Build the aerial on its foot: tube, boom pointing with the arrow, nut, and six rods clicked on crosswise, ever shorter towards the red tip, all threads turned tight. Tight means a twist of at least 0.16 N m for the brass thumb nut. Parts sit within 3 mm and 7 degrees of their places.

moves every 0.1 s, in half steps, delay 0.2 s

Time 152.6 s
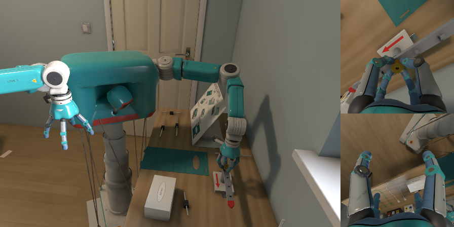C529 R418614406500600500598500519126t500427623i572500623m500572623r428500623e348571394 L572670434500600500494500600022t500517623i517500623m500482623r482500623e575588500

L500496502500392500500t500504500i504500500m500496500r496500500
L500496502500390498500m500497500r497500500e501492496
L500498500500392498500i502500500m500498500r499500500
L500496500500390500500t500501500r499500500
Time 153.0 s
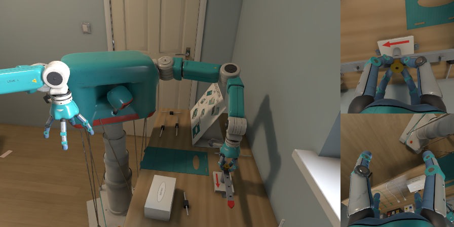C529 R418614406500600500598500519126t500427623i572500623m500572623r428500623e348571394 L572670434500600500440500580029t500521623i521500623m500479623r479500623e575588500

L500496500500390500500t500501500i501500500
L500498502500390498500
L498498502500390498500
L500498502500390500500e500496498
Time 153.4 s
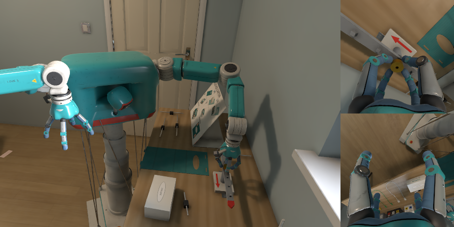C529 R418614406500600500598500519126t500427623i572500623m500572623r428500623e348571394 L572670434500600500400500510033t500523623i522500623m500477623r477500623e575587500

L500496502500390500500
L500496500500390498500
L498498500500392498500
L500498500500390498500
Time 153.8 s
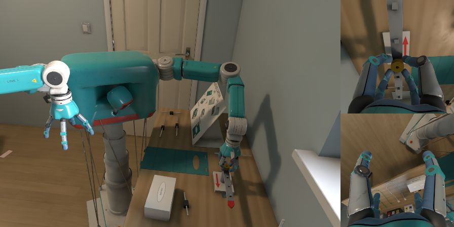C529 R418614406500600500598500519126t500427623i572500623m500572623r428500623e348571394 L572670434500600500426500432033t500523623i523500623m500477623r477500623e575587500

Re500502500 L500496502500390500500e498492498
L500496502500390500500
L500496502500390498500
L500498502500390498500
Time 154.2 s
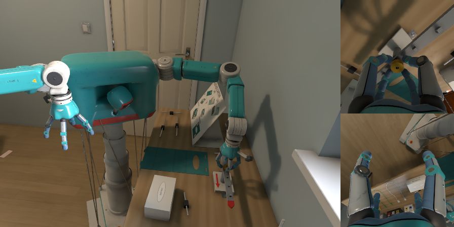C529 R418615406500600500598500519126t500427623i572500623m500572623r428500623e348571394 L572670434500600500500500400033t500523623i523500623m500477623r477500623e575586499

L500498502500392498500
L500498502500390500500
L498498502500390500500
L500498502500390500500e498492498
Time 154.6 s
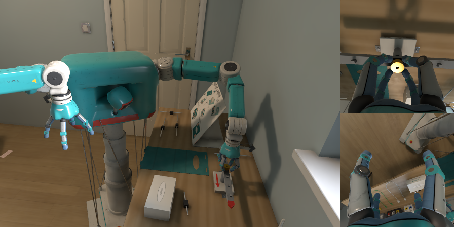C529 R418614406500600500598500519126t500427623i572500623m500572623r428500623e348571394 L572670434500600500574500433033t500523623i523500623m500477623r477500623e575586499

L500498502500390498500
L500496500500390498500
L498496500500392500500
L500496502500392500500
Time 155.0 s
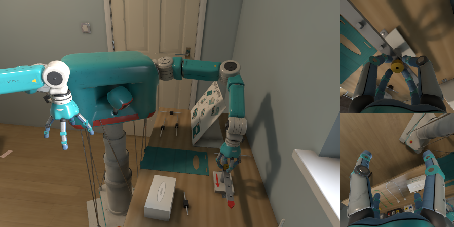C529 R418614406500600500598500519126t500427623i572500623m500572623r428500623e348571394 L572670434500600500599500510033t500523623i523500623m500477623r477500623e575584499

L500496502500390500500
L500498502500396500500e498492498
L500498500500438500500
L498498500500478500500
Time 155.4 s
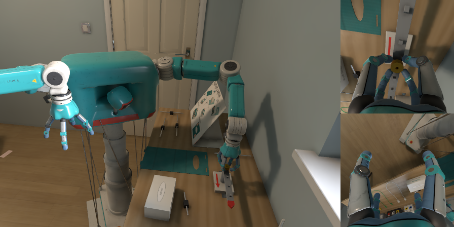C529 R418614406500600500598500519126t500427623i572500623m500572623r428500623e348571394 L572670434500600500559500580033t500523623i523500623m500477623r477500623e575584499

hold
hold
L500496502500510500500t500495500i496500500m500504500r504500500
L500496502500526500500t500494500i495500500m500505500r505500500
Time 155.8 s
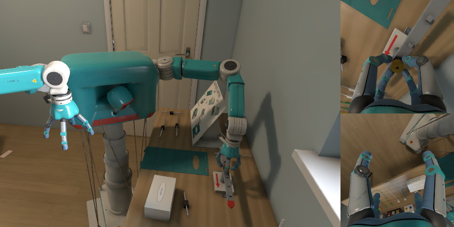C529 R418614406500600500598500519126t500427623i572500623m500572623r428500623e348571394 L572670434500600500534500594033t500523623i523500623m500477623r477500623e574583498

L500498502500564500500t500494500i495500500m500505500r505500500
L500498502500598500500t500494500i495500500m500506500r505500500
L500498502500614500500t500500499i495500500m500506500r505500500
L500498502500618500500t500496498i496500498m500505498r504500498
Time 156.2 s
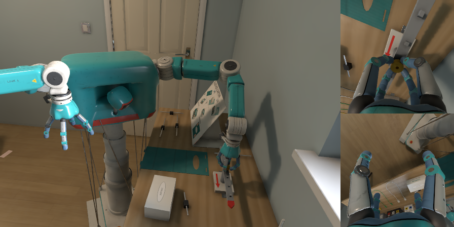C529 R418614406500600500598500519126t500427623i572500623m500572623r428500623e348571394 L572670434500600500556500583025t500518624i519500623m500480623r481500623e574584498

L500498502500618502500t500492496i490500495m500510495r510500495
L500498502500618502500t500488495i485500492m500515492r515500492e500502500
L500498502498618500500t500488494m500515492r515500492
L498498502498618500500
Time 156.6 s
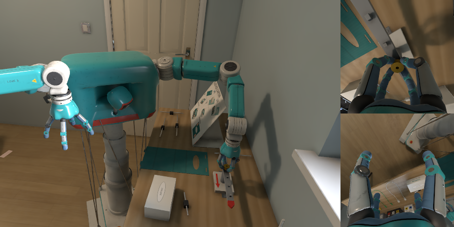C529 R418615406500600500598500519126t500427623i572500623m500572623r428500623e348571394 L572670434500600500600500509022t500517623i517500623m500482624r482500623e575585499

L498496502500618500500
L498496502500618500500t500489495
L498496502500618502500e498500498
L498496502500618502500
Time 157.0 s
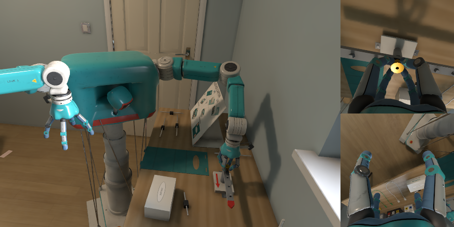C529 R418614406500600500598500519126t500427623i572500623m500572623r428500623e348571394 L572670434500600500570500428021t500517623i517500623m500482623r482500623e575586499

L498496502500618500500
L499496504500618500500
L499498504500618502500
L499498504500618502500
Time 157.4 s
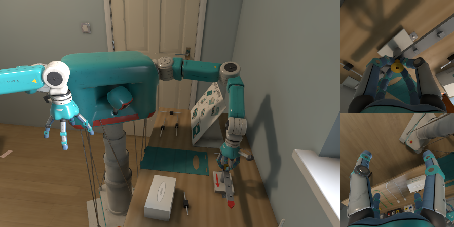C529 R418615406500600500598500519126t500427623i572500623m500572623r428500623e348571394 L572670434500600500488500401021t500517623i517500623m500482623r482500623e575586499

L499496504500616500500e500498498
L499496504500618500500
L499498504500618500500
L499496504500618502500
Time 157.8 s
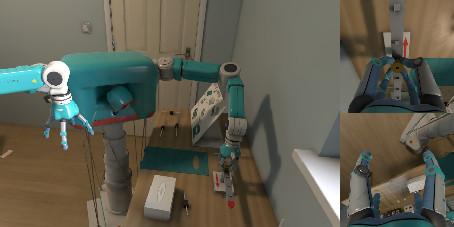C529 R418614406500600500598500519126t500427623i572500623m500572623r428500623e348571394 L572670434500600500415500447021t500517623i517500623m500483623r483500623e575587500

L500496502500618502500
L500498502500616500500
L500496502500618500500e500498500
L500496502500618500500
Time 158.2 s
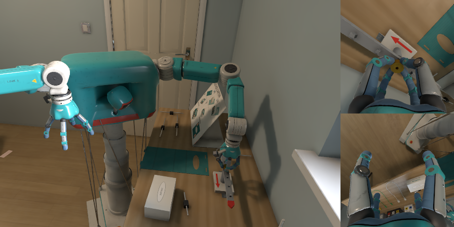C529 R418615406500600500598500519126t500427623i572500623m500572623r428500623e348571394 L572670434500600500405500533021t500517623i517500623m500482623r482500623e575588500

L502498502500618500500
L500498502500610502500
L500496502500568500500
L500496502500524500500
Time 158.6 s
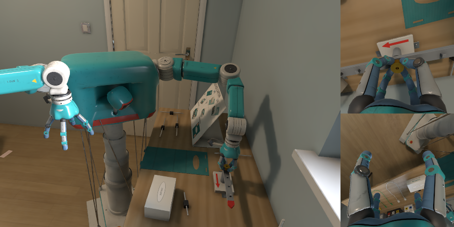C529 R418615406500600500598500519126t500427623i572500623m500572623r428500623e348571394 L572670434500600500466500594021t500517623i517500623m500482623r482500623e575588500

hold
hold
L500498502500494500500t500492496i489500495m500512494r511500495
L500498502500482500500t500497499i496500499m500504499r504500499
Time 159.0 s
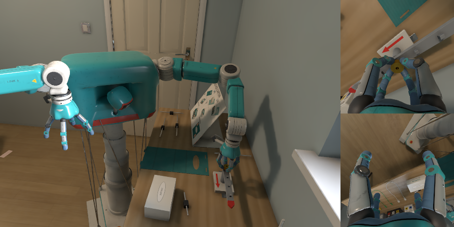C529 R418614406500600500598500519126t500427623i572500623m500572623r428500623e348571394 L572670434500600500496500600021t500517623i517500623m500482623r482500623e575589500

L500496502500446500500t500501500i501500500m500499500r499500500e500492498
L500496502500410498500t500502500i502500500m500498500r498500500
L500498502500392498500t500503500i503500500m500497500r497500500
L500498500500390500500t500504500i504500500m500496500r496500500
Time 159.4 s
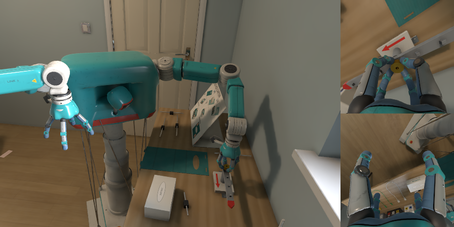C529 R418615406500600500598500519126t500427623i572500623m500572623r428500623e348571394 L572670434500600500476500597023t500518624i518500623m500481624r481500623e575588500

L500498500500390500500t500504500i504500500r496500500
L500498502500390498500r498500500
L500498502500390498500e500492498
L500496502500390500500
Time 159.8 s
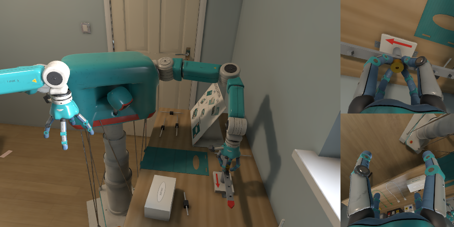C529 R418614406500600500598500519126t500427623i572500623m500572623r428500623e348571394 L572670434500600500413500549031t500522624i522500623m500477624r478500623e575588500

L498496500500392500500
L498498502500392498500
L500498502500390498500
L500496500500388500500
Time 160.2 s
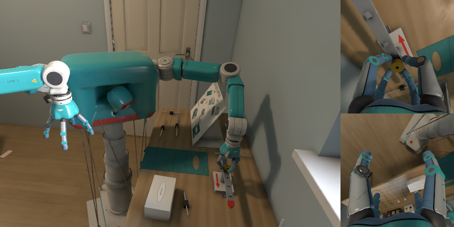C529 R418614406500600500598500519126t500427623i572500623m500572623r428500623e348571394 L572670434500600500405500468034t500523624i523500624m500476624r477500623e575587499

L500496500500390500500e500494498
L500496502500390498500
L500496502500390498500
L500500502500390498500
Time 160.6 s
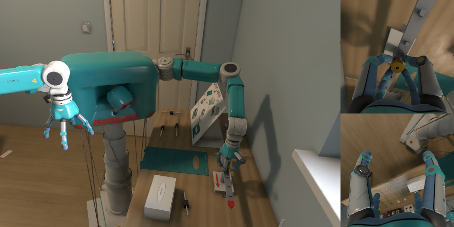C529 R418614406500600500598500519126t500427623i572500623m500572623r428500623e348571394 L572670434499600500460500408034t500523624i524500624m500476624r477500623e575587499

L500498502500390500500
Re500502500 L500498502500392500500e498494498
L500496502500390498500
L498496500500390498500
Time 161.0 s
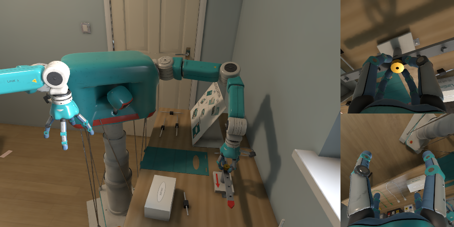C529 R418615406500600500598500519126t500427623i572500623m500572623r428500623e348571394 L572670434500600500541500409034t500523624i524500624m500476624r477500623e575586499

L500496502500390500500
L500498502500390500500
L500498502500390500500
L498498500500390498500e497492493
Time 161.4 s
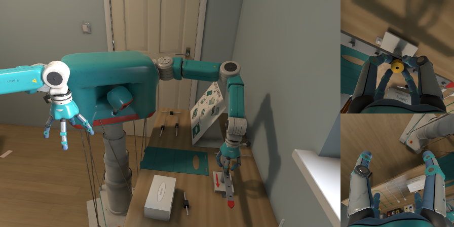C529 R418614406500600500598500519126t500427623i572500623m500572623r428500623e348571394 L572670434500600500595500469034t500523624i524500624m500476624r477500623e575585499

L498496502500390498500
L500496502500390500500
L502498502500390500500
L500498502500398500500
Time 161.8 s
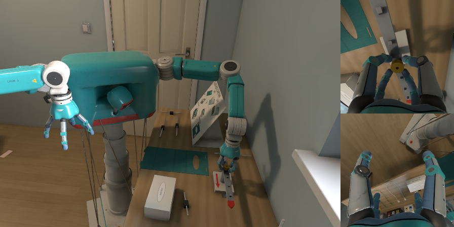C529 R418614406500600500598500519126t500427623i572500623m500572623r428500623e348571394 L572670434500600500587500550034t500523624i524500624m500476624r477500623e575584498

L498496500500436500500
L500496500500478500500
hold
hold
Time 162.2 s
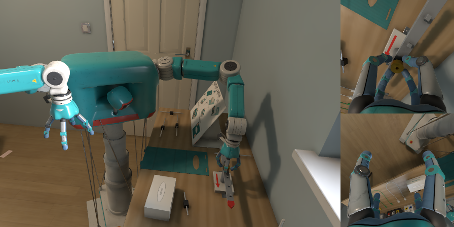C529 R418614406500600500598500519126t500427623i572500623m500572623r428500623e348571394 L572670434500600500535500594034t500523624i524500624m500476624r477500623e575584498

L498498502500510500500t500495500i495500500m500505500r504500500
L498498502500526500500t500494500i494500500m500506500r505500500
L500498502500564500500t500494500i494500500m500506500r505500500
L500498502500598500500t500494500i494500500m500507500r505500500e500498502
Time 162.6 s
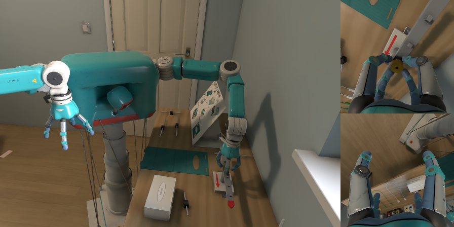C529 R418614406500600500598500519126t500427623i572500623m500572623r428500623e348571394 L572670434500600500537500593032t500522624i523500624m500477624r477500623e575584498

L500496502500614500500t500499499m500502499r501500499
L500496500500618500500t500495497i493500497m500508496r506500497
L500498500500618502500t500491495i488500493m500513493r512500494
L500498502500618502500t500488494i484500491m500517491r516500492
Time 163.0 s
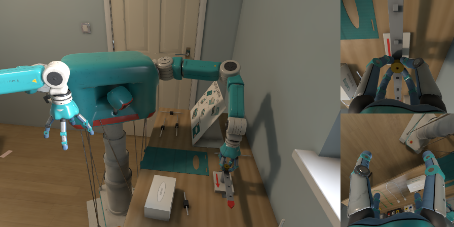C529 R418615406500600500598500519126t500427623i572500623m500572623r428500623e348571394 L572670434500600500586500552024t500518624i518500625m500481625r481500624e575584498

L498496502498618500500i485500492r515500493
L498496502498618500500m500516492e500500500
L498496502500618502500
L498496502500618502500
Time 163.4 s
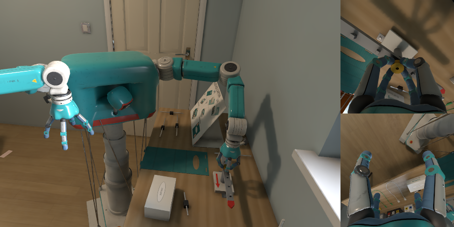C529 R418614406500600500598500519126t500427623i572500623m500572623r428500623e348571394 L572671434500600500594500466021t500517623i517500623m500482623r482500623e575586499

L498496502500618500500
L498496502500618500500
L498496502500618502500e502500500
L499496504500618502500
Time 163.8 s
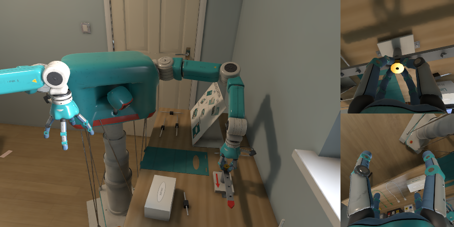C529 R418614406500600500598500519126t500427623i572500623m500572623r428500623e348571394 L572671434500600500533500405021t500517623i517500623m500482623r482500623e575587499

L499496504500618500500
L499496504500616500500
L499496504500618500500e502498500
L499496504500618502500
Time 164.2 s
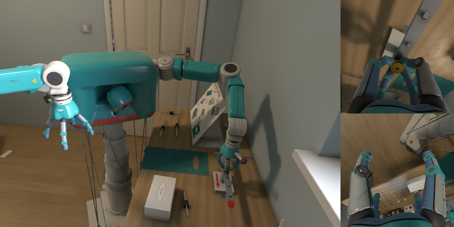C529 R418615406500600500598500519126t500427623i572500623m500572623r428500623e348571394 L572671434500600500447500415021t500517623i517500623m500482623r482500623e575587499

L499496504500618502500
L499496504500618500500
L499496504500616500500
L500496502500618502500e500496498
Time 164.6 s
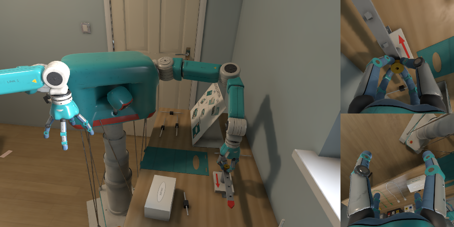C529 R418615406500600500598500519126t500427623i572500623m500572623r428500623e348571394 L572671434500600500401500489021t500517623i517500623m500482623r482500623e575588500

L502496502500618502500
L500496502500618500500
L500496502498618500500
L500496502498610500500
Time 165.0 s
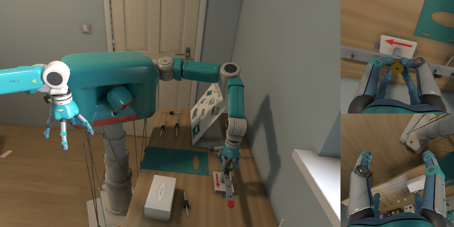C529 R418615406500600500598500519126t500427623i572500623m500572623r428500623e348571394 L572671434500600500429500570021t500517623i517500623m500482623r482500623e575588500

L500496502500568500500
L500496502500524500500
L500496502500504500500
hold
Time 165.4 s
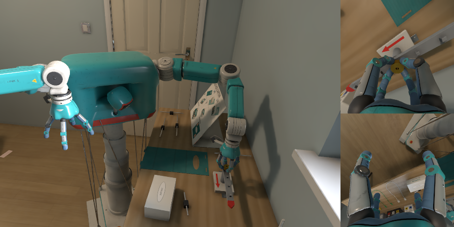C529 R418614406500600500598500519126t500427623i572500623m500572623r428500623e348571394 L572671434500600500494500600021t500517623i517500623m500482623r482500623e575589500

Lt500492496i488500494m500512494r511500495
L500496502500494500500t500497499i496500499m500504499r504500499
L500496502500482500500t500501500i501500500m500499500r499500500
L500496502500446500500t500502500i502500500m500498500r498500500
L500496502500410500500t500503500i503500500m500497500r497500500
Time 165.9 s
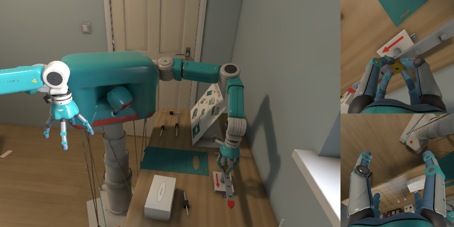C529 R418614406500600500598500519126t500427623i572500623m500572623r428500623e348571394 L572671434500600500494500600022t500517623i517500623m500482623r482500623e575589500

L500498500500394500500t500504500i504500500m500496500r496500500e499492494
L500498500500390498500
L500496500500388498500r499500500
L498498502500392500500t500501500
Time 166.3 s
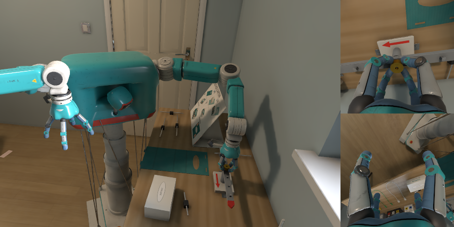C529 R418614406500600500598500519126t500427623i572500623m500572623r428500623e348571394 L572671434500600500440500580029t500520623i521500624m500478624r479500623e575588500

L500498502500392500500r499500500
L500496502500390500500t500501500r499500500
L498496502500390500500
L500498502500390500500
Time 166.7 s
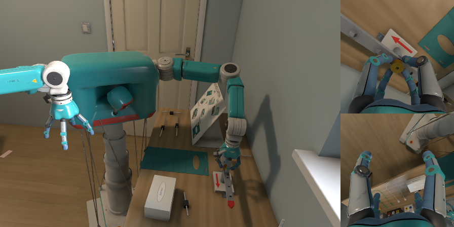C529 R418614406500600500598500519126t500427623i572500623m500572623r428500623e348571394 L572671434500600500400500510033t500522623i523500624m500477624r478500623e575588500

L500498502500390498500e499494496
L500498502500390498500
L500496500500390500500
L500498502500390500500
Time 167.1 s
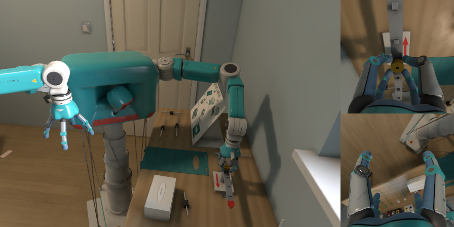C529 R418614406500600500598500519126t500427623i572500623m500572623r428500623e348571394 L572671434500600500426500432034t500523623i523500624m500476624r477500623e575587499

L500498502500390498500
Re500500502 L500498502500392498500e499492496
L498496502500392500500
L500494502500390500500
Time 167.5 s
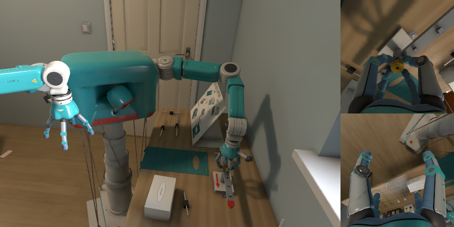C529 R418615406500600500598500519126t500427623i572500623m500572623r428500623e348571394 L572671434500600500501500400034t500523623i523500624m500476624r477500623e575587499

L500496500500390500500
L500498500500390498500
L498498502500390498500
L498498502500390500500
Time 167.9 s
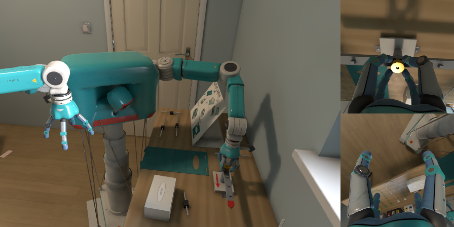C529 R418614406500600500598500519126t500427623i572500623m500572623r428500623e348571394 L572671434500600500574500433034t500523623i523500624m500476624r477500623e575586499

L500498502500390500500e498492498
L500496502500390500500
L500496500500390500500
L500498502500392500500
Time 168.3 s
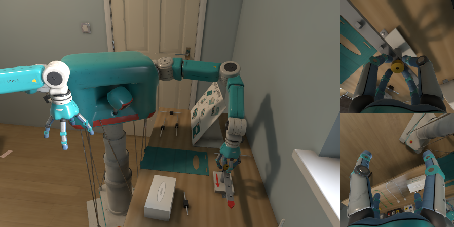C529 R418614406500600500598500519126t500427623i572500623m500572623r428500623e348570394 L572671434500600500599500510034t500523623i523500624m500476624r477500623e575585499

L500498502500392498500
L500496502500398498500
L498496500500436500500
hold
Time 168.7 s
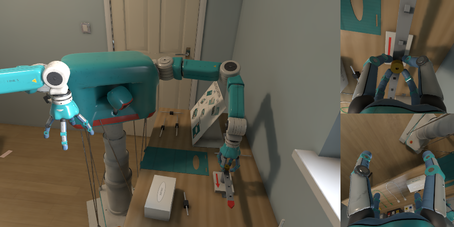C529 R418615406500600500598500519126t500427623i572500623m500572623r428500623e348570394 L572671434500600500560500580034t500523623i523500624m500476624r477500623e575585499

L500498502500496500500
L500498502
hold
L500496502500502500500t500495500i495500500m500506500r504500500
